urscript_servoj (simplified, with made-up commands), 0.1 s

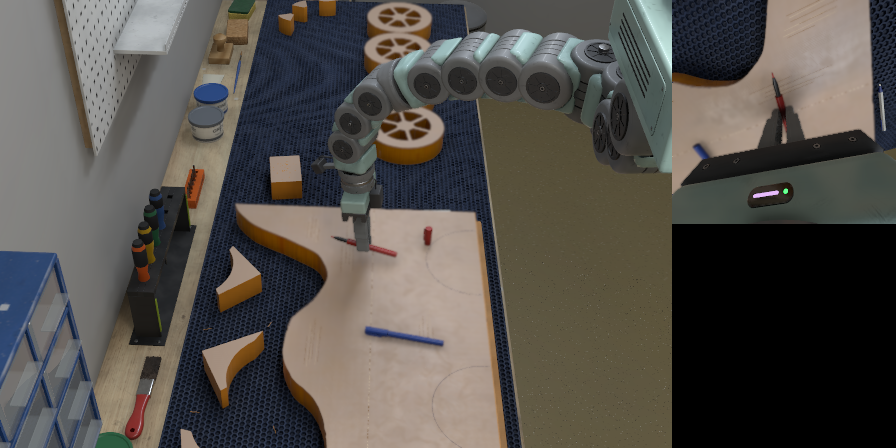R joints -5 31 -30 -9 1 -20 -17, 497 389 91, -2 -10 -99, 99 -16 0, 10. Torso joints 532. Base. Camera -851 383 1269, 77 4 -64, 5 -100 0
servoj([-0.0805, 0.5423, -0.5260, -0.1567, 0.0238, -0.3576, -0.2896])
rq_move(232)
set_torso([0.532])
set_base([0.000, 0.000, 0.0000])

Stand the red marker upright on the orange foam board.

servoj([-0.0065, 0.5530, -0.5498, -0.1587, 0.1238, -0.3106, -0.4541])
rq_move(255)
set_torso([0.531])
set_base([0.000, 0.000, -0.0004])
